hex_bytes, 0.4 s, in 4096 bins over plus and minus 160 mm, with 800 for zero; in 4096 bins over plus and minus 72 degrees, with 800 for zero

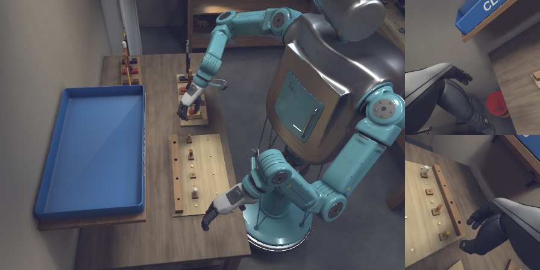R -12 947 886, 0 100 1, -77 1 -63, 35, tips 15 22 125, 24 72 125, 6 72 125. L 92 812 381, 0 100 0, 91 0 43, 96, tips 15 12 123, 21 -106 124, 4 -106 125. Base. Camera 1104, 3 77 63, 100 -4 0

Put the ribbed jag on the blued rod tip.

8C98D7B5880280E7D4A10800800800800800800800800800800800800800800800000800800800800800800800800800800800800
